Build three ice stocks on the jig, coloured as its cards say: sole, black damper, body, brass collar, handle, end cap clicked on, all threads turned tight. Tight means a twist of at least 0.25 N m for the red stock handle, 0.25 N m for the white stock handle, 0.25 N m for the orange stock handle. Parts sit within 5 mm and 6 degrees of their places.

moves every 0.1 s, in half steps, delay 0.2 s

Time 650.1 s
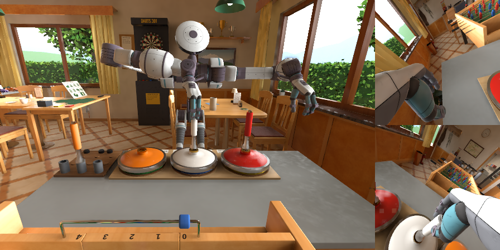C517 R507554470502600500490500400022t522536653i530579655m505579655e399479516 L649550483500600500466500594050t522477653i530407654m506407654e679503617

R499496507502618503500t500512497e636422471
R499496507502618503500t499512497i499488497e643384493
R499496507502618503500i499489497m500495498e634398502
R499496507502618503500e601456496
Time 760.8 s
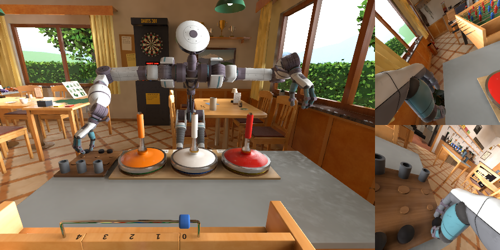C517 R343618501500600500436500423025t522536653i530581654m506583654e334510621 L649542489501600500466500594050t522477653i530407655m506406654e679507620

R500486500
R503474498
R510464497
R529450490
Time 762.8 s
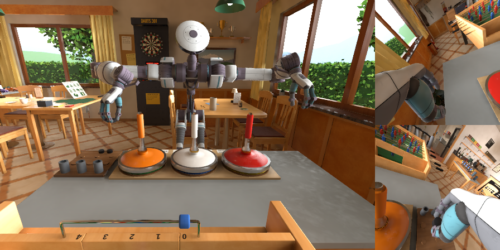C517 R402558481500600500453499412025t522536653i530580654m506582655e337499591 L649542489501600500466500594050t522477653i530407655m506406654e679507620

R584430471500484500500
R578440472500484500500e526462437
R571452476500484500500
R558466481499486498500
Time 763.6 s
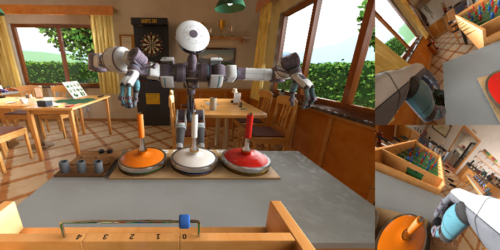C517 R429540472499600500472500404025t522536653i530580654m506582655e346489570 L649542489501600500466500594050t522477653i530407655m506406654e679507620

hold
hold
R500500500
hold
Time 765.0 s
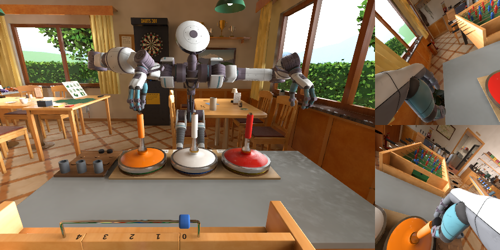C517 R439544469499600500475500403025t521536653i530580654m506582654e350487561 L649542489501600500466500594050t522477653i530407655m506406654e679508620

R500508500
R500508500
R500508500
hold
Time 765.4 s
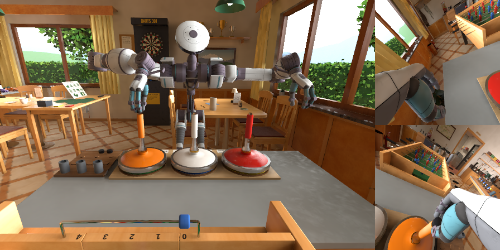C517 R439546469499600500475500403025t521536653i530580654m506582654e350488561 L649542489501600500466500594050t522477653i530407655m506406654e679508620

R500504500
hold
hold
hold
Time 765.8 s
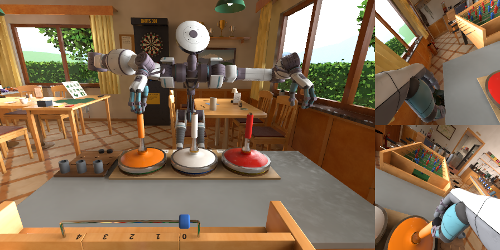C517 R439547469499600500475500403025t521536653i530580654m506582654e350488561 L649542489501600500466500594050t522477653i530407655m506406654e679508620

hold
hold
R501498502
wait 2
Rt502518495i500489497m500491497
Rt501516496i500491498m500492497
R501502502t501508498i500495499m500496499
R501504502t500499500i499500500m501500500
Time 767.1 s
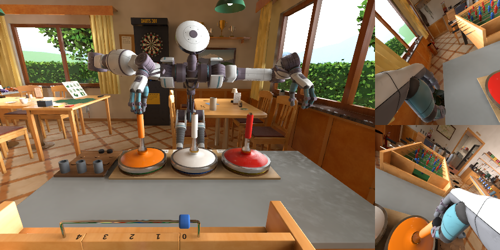C517 R439547469499600500475500403028t521534653i530581655m506584655e350488561 L649542489501600500466500594050t522477653i530407655m506406654e679508620

R500492500t500495500i500505500m500504500
R500488500t500494500i500507499m500506499
R500476500t500505500i500495500m500499499
R500464500t500511500i500489500m500499500
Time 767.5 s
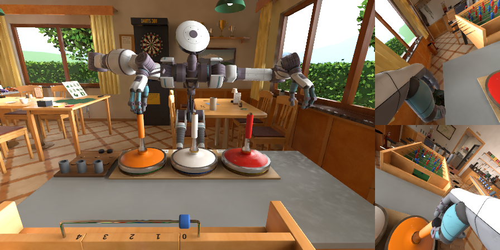C517 R439546469499600500475500403037t521530653i530586654m506588655e350488561 L649542489501600500466500594050t522477653i530407655m506406654e679508620

R498466501t500513500m500501500
Rt500504500m500502500
Rt500504500i500496500
R499504498t500503499i500497500m500497500
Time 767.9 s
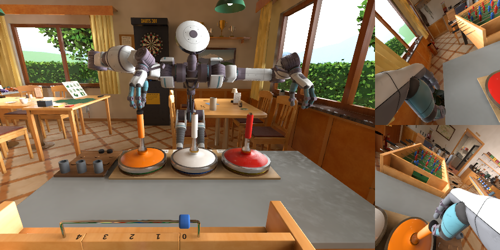C517 R439540469500600500475500403020t521541653i530576654m506588654e350487561 L649542489501600500466500594050t522477653i530407655m506406654e679508620

R499504498t501513496i499492497m500494499
R500504500t500501500i500499500m500498500
R500504500i500501501m500497500
R500504500m500494501
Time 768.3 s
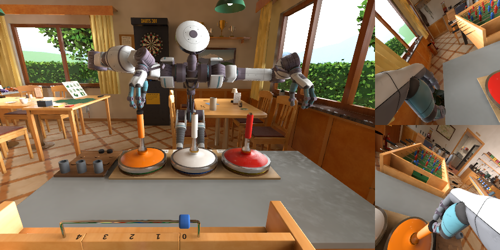C517 R439541469499600500475500403008t522549651i530570653m506584654e350487561 L649542489501600500466500594050t522477653i530407655m506406654e679508620

R500506500m500491500
R500508500t500501500i500499500m500497500
R500514500t501510497i500493498m500499499
R500518500t500499500i500501500m500499500e500500500
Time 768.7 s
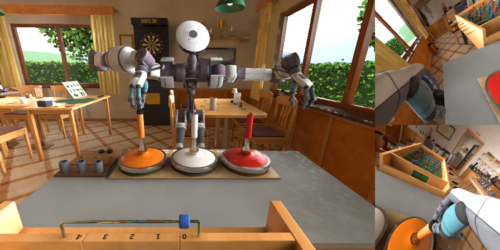C517 R439542469499600500475500403010t521544653i530572655m506577654e350487561 L649542489501600500466500594050t522477653i530407655m506406654e679508620

R500520500i500502500m500496500
R501520502
R501522502502500499500t500501500i500499500m500499500
R501522502t500504499i500497499
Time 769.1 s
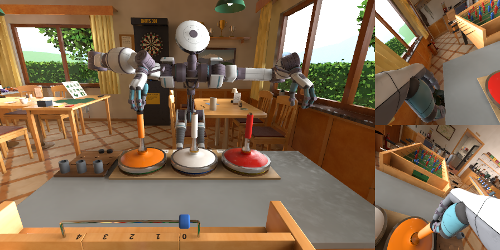C517 R439544469499600499475499403009t522545653i530572654m506576654e350487561 L649542489501600500466500594050t522477653i530407655m506406654e679507620

R501524502
hold
hold
hold
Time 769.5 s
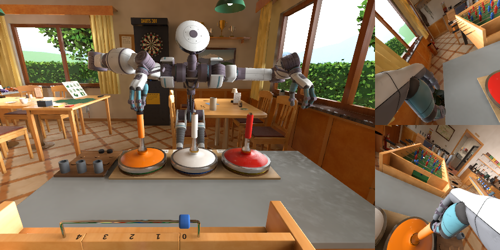C517 R439544469499600498474498403008t522545653i530572654m506577654e350488561 L649542489501600500466500594050t522477653i530407655m506406654e679507620

R499512503t500501499i500499499m500501500
R499502503t500492501i500508501m500507501
R501488502t500480501i500517501m500513501
R500472500t500478501i500514501m500515501
R500462500500502500500i500513500
R498462504500504500500t500494500
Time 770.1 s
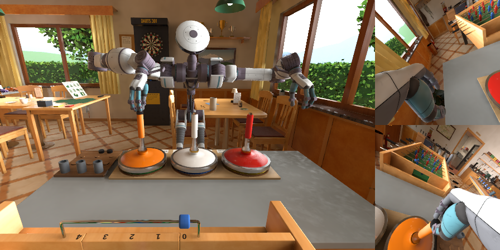C517 R439543469500600500475500403032t522533653i530584655m505587655e350487561 L649542488501600500466500594050t522477653i530407655m506406654e679507620

R484460509500508500500
R467460514500510500500e486486528
R442488524500510500500e475500549
R425524531500510500500
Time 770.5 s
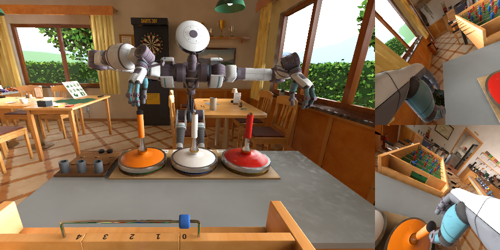C517 R437535470500600500471500404050t521523653i530593655m505594655e349485564 L649542489501600500466500594050t522477653i530407655m506406654e679507620

R417558536502510499500
R419572535502510499500
R422580533500510500500
R425582533501510502500
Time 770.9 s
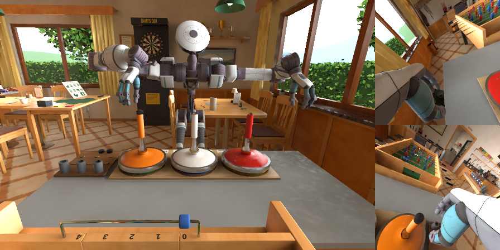C517 R422541476500600500464500407050t521523653i530593655m505594655e342492578 L649541489501600500466500594050t522477653i530407655m506406654e679507620

R425584533501510502500
R425582533500510500500
R424582532500510500500
R425582533500510500500
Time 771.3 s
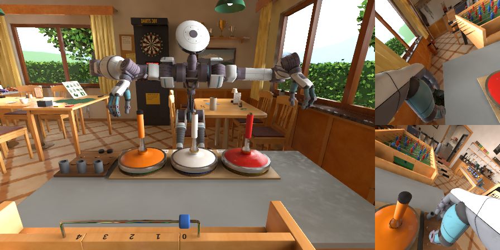C517 R407557483500600500458500409050t521523653i530593655m505594655e337500593 L649542489501600500466500594050t522477653i530407655m506406654e679507620

R426582533500510500500
R426582533498510501500
R426584533498512501500
R425584533500512500500
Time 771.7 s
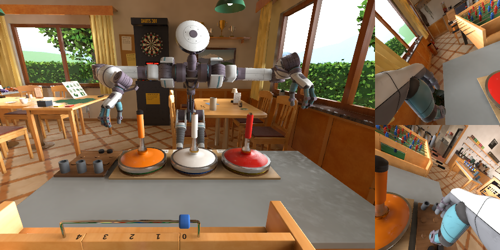C517 R391574490500600500451500413050t521523653i530593655m505594655e334505606 L649542489501600500466500594050t522477653i530407655m506406654e679507620

R426582533500510500500
R428582532500510500500
R435578528500510500500e502510531
R444570523500510500500e501508522
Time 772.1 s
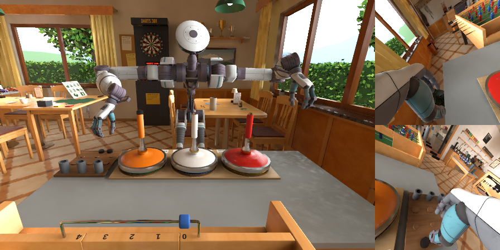C517 R376591497500600500445500417050t521523653i530593655m505594655e334507616 L649542489501600500466500594050t522477653i530407655m506406654e679507620

R460558518498510501500e501506511
R472544511498510501500e503504501
R487530505500508500500
R495518503500506500500
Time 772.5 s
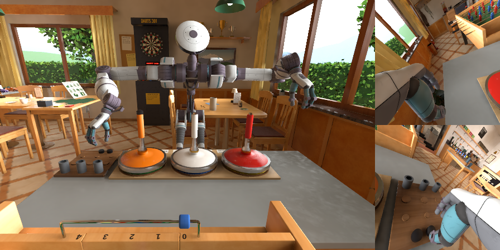C517 R366605501500600500439500421050t521523653i530593655m505594655e334509619 L649541489501600500466500594050t522477653i530407655m506406654e679507620

R498508501
R500504500
hold
hold
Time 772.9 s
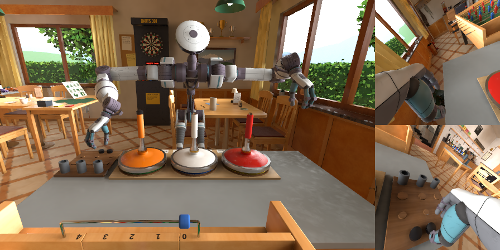C517 R364608502500600500436500423050t521523653i530593655m505594655e334509618 L649542489501600500466500594050t522477653i530407655m506406654e679507620

hold
R504508502
R509518504
R509532504
R505538502
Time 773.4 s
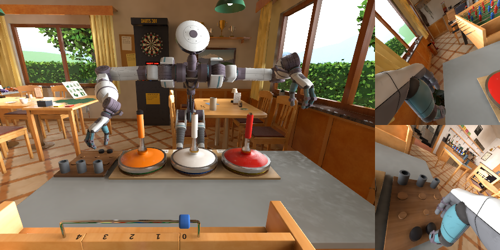C517 R365609502500600500436500423050t521523653i530593655m505594655e334509617 L649542489501600500466500594050t522477653i530407655m506406654e679507620

R501534502
R502524499t500504500i500497500m500498500
R500516500t500508500i500494500m500494500
R500510500t500510500i500491500m500491500
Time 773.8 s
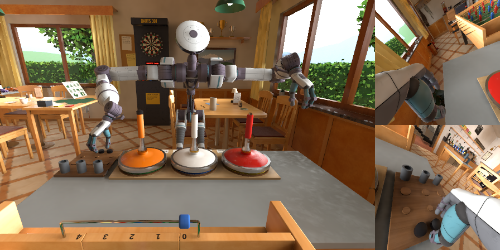C517 R366616502500600500436500423050t521523653i530593655m505594655e334509614 L649542489501600500466500594050t522477653i530407655m506406654e679507620

Rt500511500i500490500m500490500
Rt500511500i500489500m500489500
Rt500506500i500494500m500494500
Rt500504499i500496499m500498499
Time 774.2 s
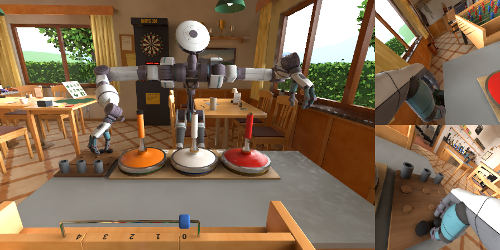C517 R366618502500600500436500423028t522534654i530582655m505583655e334509613 L649542489501600500466500594050t522477653i530407655m506406654e679507620

Rt501514495i500492497m501495497
Rt502524492i499486495m501492496
Rt502523493
R500494500t501518495i499489497m500493498
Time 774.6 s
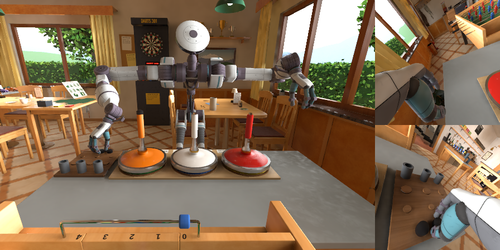C517 R366618502500600500436500423025t522535653i530579655m506582655e334509613 L649542489501600500466500594050t522477653i530407655m506406654e679507620

R500488500
R500474500
R503460501
R512440500
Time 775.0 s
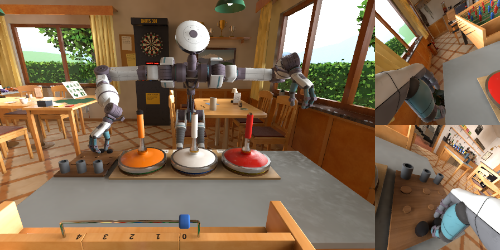C517 R366616502500600500436500423024t522536653i530579655m505582655e334509614 L649542489501600500466500594050t522477653i530407655m506406654e679507620

R525426500
R542416497t501519494i500488496m501493497
R560414496t502521494i500487496m501492497
R578420492t502524492i500485495m501491496
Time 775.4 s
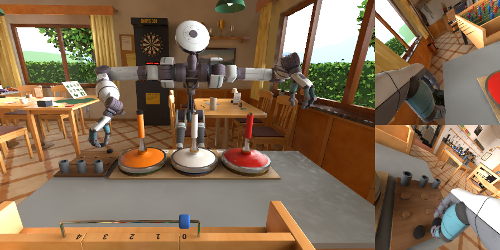C517 R369603502500600500436500423024t522536653i530579655m505582655e334508618 L649542489501600500466500594050t522477653i530407655m506406654e679507620

R588430494t502525492i499485495m501490496
R596440494
R600446494
R603452492e510482412
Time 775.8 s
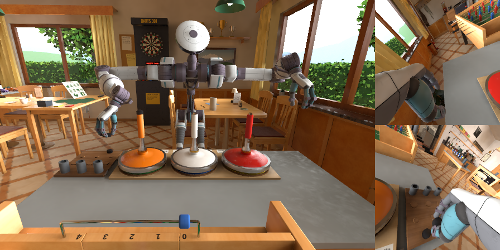C517 R385587501500600499436500423024t522536653i530579655m506582655e334507611 L649542489501600500466500594050t522477653i530407655m506406654e679507620

R605454491503496501500e513476405
R605456491501492502500e516472406
R604458494502490499500e520474410
R604454494502488499500t502522494i499486496m500491497e527474409
